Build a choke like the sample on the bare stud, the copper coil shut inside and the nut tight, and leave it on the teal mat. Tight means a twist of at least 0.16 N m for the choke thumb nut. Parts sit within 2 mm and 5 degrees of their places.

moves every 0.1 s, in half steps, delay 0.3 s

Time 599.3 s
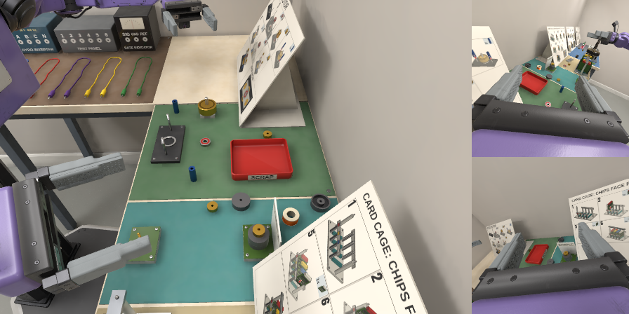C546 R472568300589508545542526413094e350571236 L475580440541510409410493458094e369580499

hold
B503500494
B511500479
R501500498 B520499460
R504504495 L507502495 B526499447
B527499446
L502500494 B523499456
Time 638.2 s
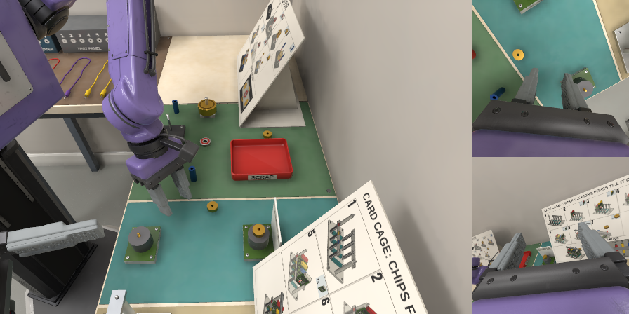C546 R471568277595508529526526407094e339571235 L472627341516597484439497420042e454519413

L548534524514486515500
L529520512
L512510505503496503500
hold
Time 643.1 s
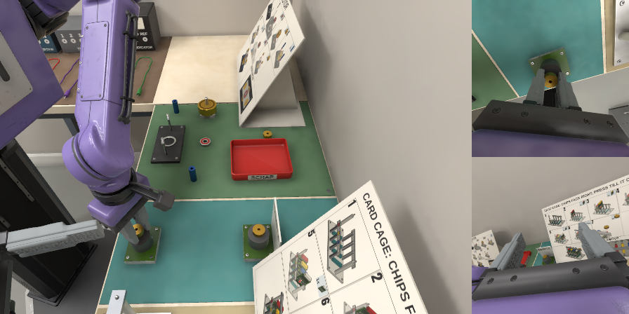C546 R471568277595508529526526407094e339571235 L452631326500600500451500413023e451525393

L500506500
hold
hold
L500502500500542500500
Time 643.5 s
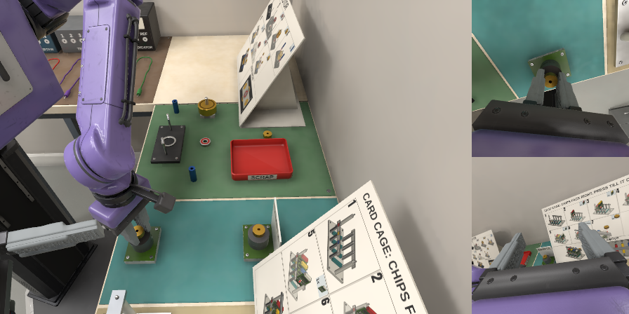C546 R471568277595508529526526407094e339571235 L452632326500600500451500413023e451526392

L500502500500582500500
L500502500500618500500
L500502500500630500500e510514506
L500502500500634500500
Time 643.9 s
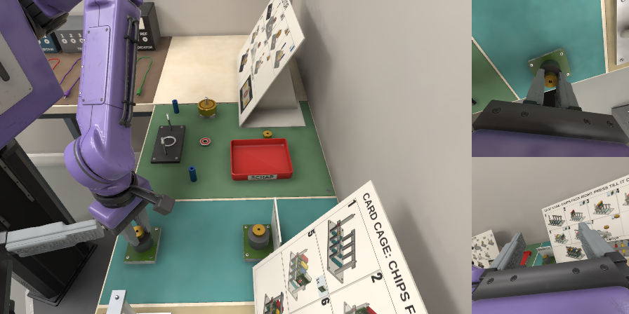C546 R470568277595508529526526407094e339571235 L452632326500600500437500422023e452526393

L500502500500634500500
L500502500500634500500
L500502500500634500500e508510507
L500502500500634500500
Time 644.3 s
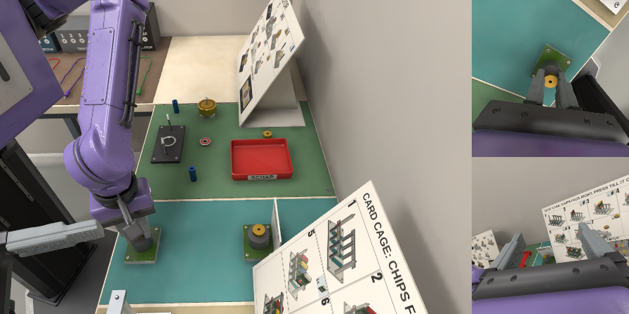C546 R470568277595508529526526407094e339571235 L452632326500600500401500484023e454529394

L500502500499634502500
L500502500499634502500
L500502500499636502500e506508505
L500502500500636500500
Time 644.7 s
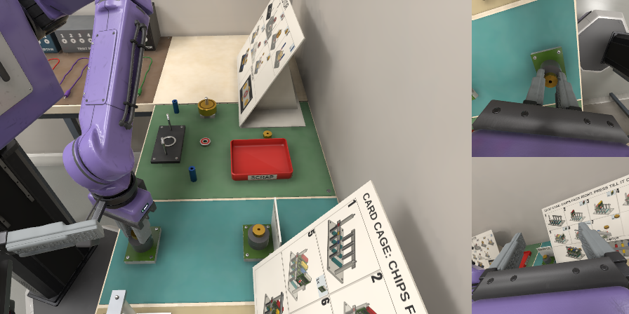C546 R470568277595508529526526407094e339571235 L452633326500600500417500555023e455530395

L500502500500636500500
L500502500500634500500
L500502500500634500500
L500502500500634500500
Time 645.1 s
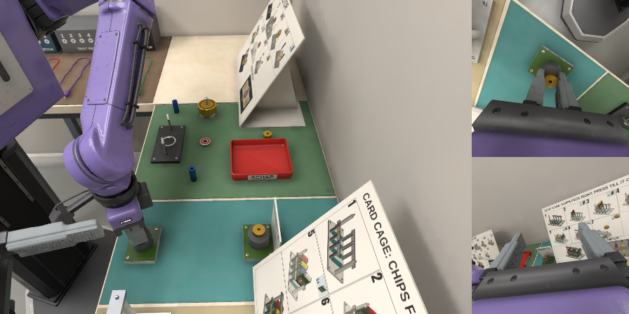C546 R470568277595508529526526407094e339571235 L451633326500600500478500598023e456532396

L500502500500634500500e503506503
L500502500500634500500
L500502500500626500500
L500502500500592500500
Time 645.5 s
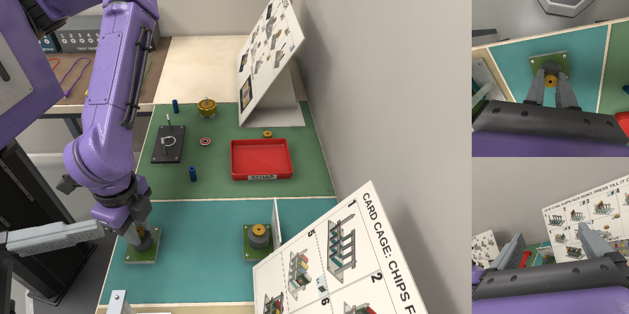C546 R471568277595508529526526407094e339571235 L451633326500600500550500586023e457533397

hold
L500502500500520500500
hold
hold
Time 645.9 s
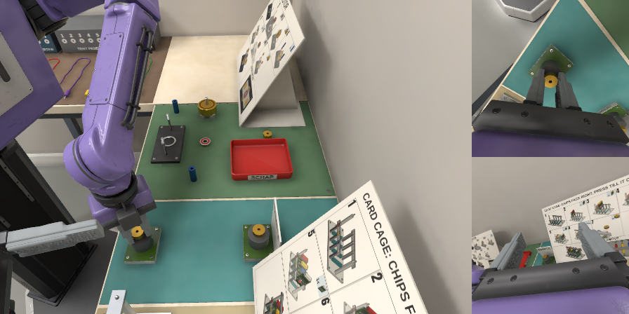C546 R471568277595508529526526407094e339571235 L452633326500600500589500545023e457534398

hold
L500502500500498500514
L500502500500498500509
hold
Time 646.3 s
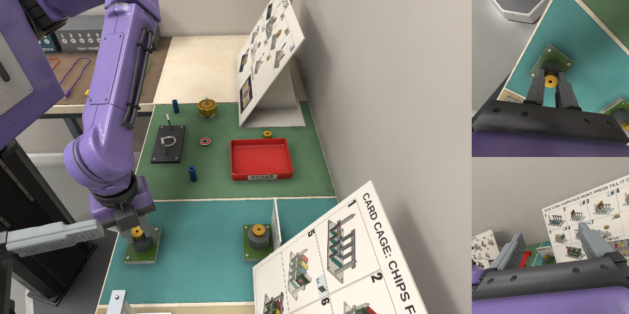C546 R470568277595508529526526407094e339571235 L452633326500600500590500543023e458534398

hold
L500500500500476500500
L500500500500432500500e497494497
L500500500500390500500
L500498500500366500500
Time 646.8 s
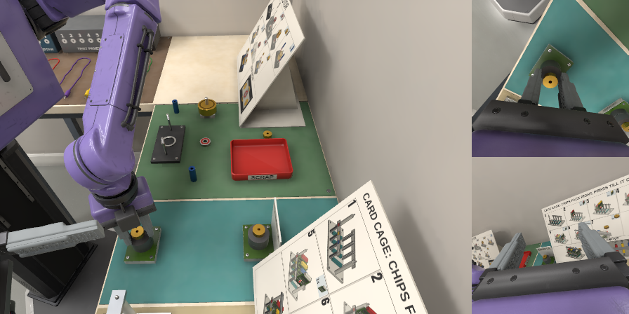C546 R471568277595508529526526407094e339571235 L452633326500600500590500544032e458534398

L500500500500358500500e495492496
L500500500500354500500
L500500500500354500500
L500500500500354500500e494490495
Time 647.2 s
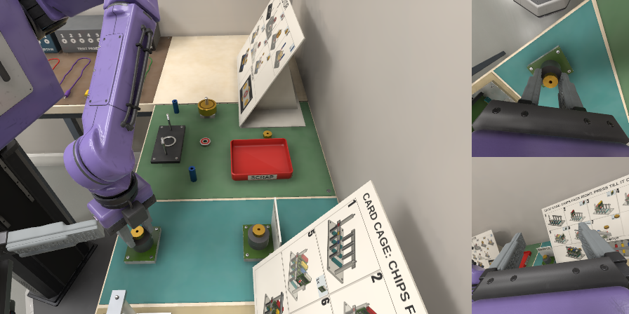C546 R471568277595508529526526407094e339571235 L452633326500600500551500586032e457533397

L500500500500354500500
L500500500500354500500
L500500500500354500500
L502500501500356500500e491488495
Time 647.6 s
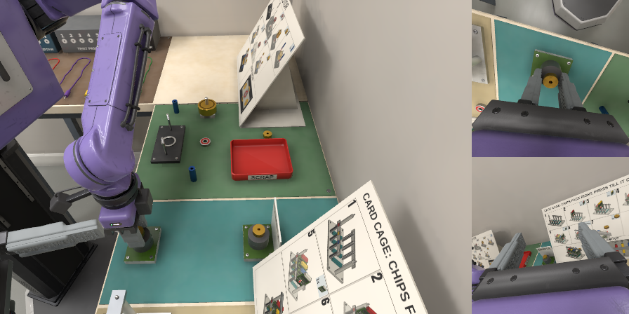C546 R471568277595508529526526407094e339571235 L452633326500600500472500596032e456532396

L500500503500356500500
L499500502500354500500
L498498499501354498500
L500500500501354498500e488484489
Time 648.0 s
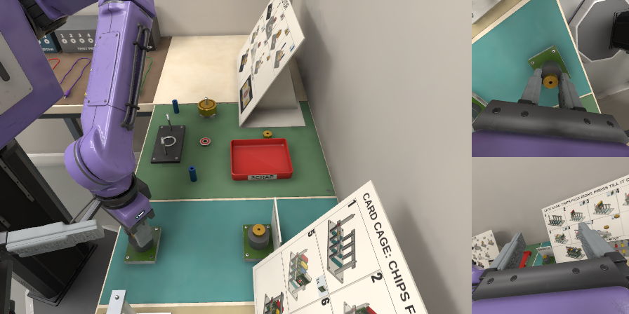C546 R471568277595508529526526407094e339571235 L452633326500600500411500545032e455530395

L500500500501354498500
L502500501500354500500
L500500500500354500500e484482488
L500500500500356500500
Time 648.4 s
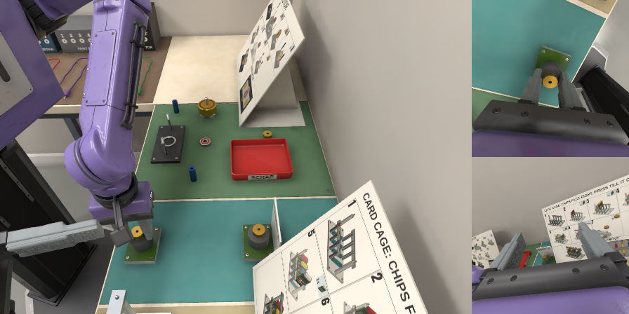C546 R471568277595508529526526407094e339571235 L452633326500600500406500465032e453528394

L500500500501356498500
L500498500501354498500
L500498500501354498500e478480483
L502498501500354500500
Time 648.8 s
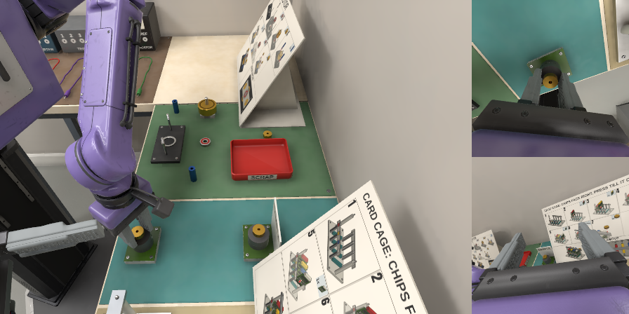C546 R471568277595508529526526407094e339571235 L452633326500600500462500407032e451526392

L499500502500354500500
L499500502500354500500e470478479
L499500502500354500500
L500500500501356498500
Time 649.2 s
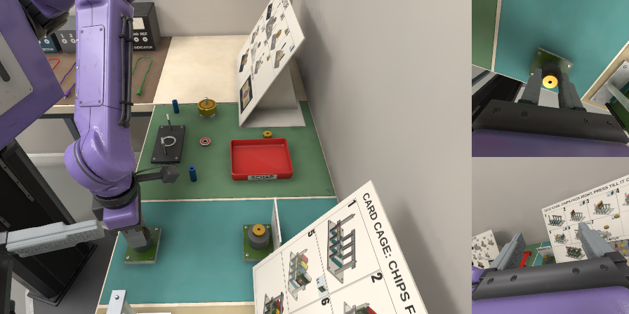C546 R471568277595508529526526407094e339571235 L452633326500600500542500409032e447522389

L500500500501380498500
L500500500500424500500
hold
L502500501500490500500
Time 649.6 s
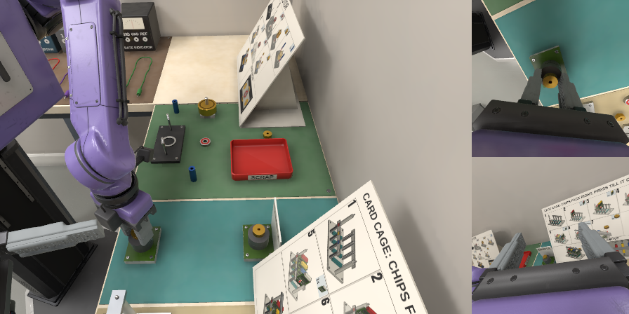C546 R471568277595508529526526407094e339571235 L451633326500600500595500469032e442519385

L502500501500498500481
hold
hold
hold
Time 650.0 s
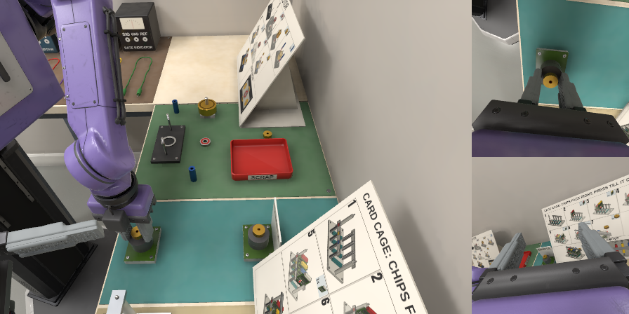C546 R471568277595508529526526407094e339571235 L452633326500600500600500493031e441519385

L500500500500526500500
L500500500500568500500
L500500500500610500500
L500500500500634500500e528516519
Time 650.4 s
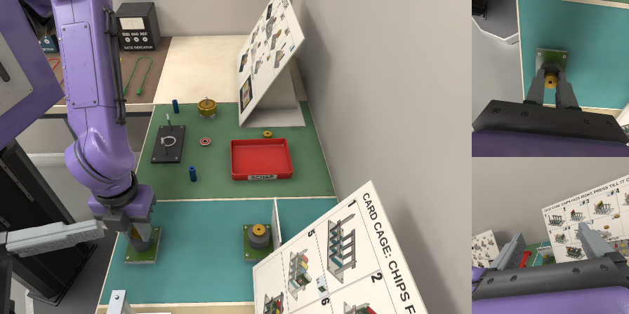C546 R471568277595508529526526407094e339571235 L452633326500600500600500491023e441519385

L500500500499644502500
L500500500500646500500
L500500500499646502500
L500500500500646500500e522518517
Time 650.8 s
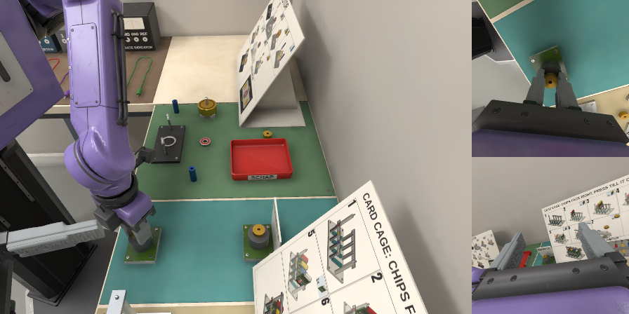C546 R471568277595508529526526407094e339571235 L452633326500600500572500431023e446521388

L500500500499644502500
L500500500500644500500
L500500500500644500500
L500500500500646500500e514516512
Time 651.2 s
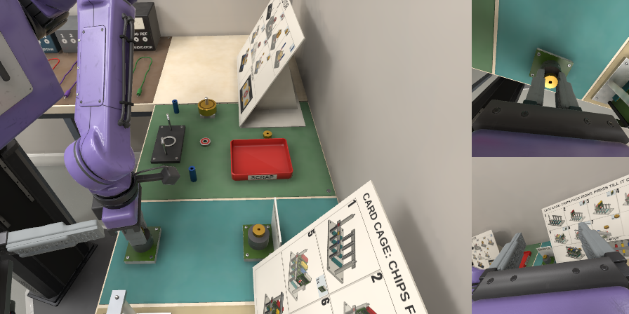C546 R471568277595508529526526407094e339571235 L452633326500600500498500400023e450525391

L500500500500646500500
L499500502502646501500
L499500502502646501500
L499500502502646501500e511512509
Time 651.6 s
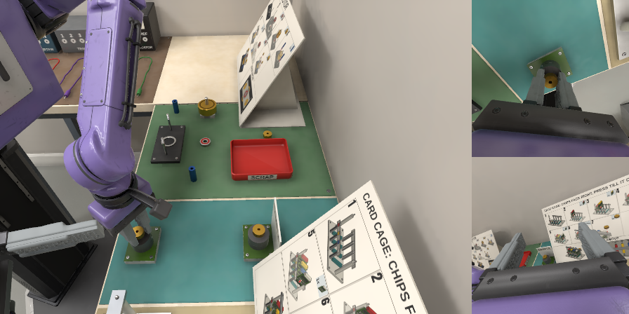C546 R471568277595508529526526407094e339571235 L452633326500600500419500441023e453527393

L500500500499646502500
L500500500499646502500
L500500500500644500500e508510507
L500500500500646500500
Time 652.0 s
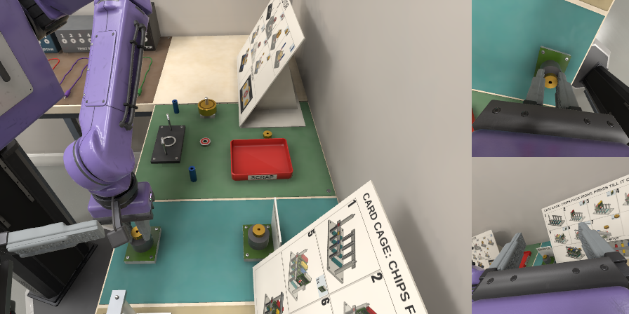C546 R471568277595508529526526407094e339571235 L452633326500600500400500509023e455530395

L500500500502646501500
L502500501502646501500
L502500501502646501500e505506504
L502500501502646501500
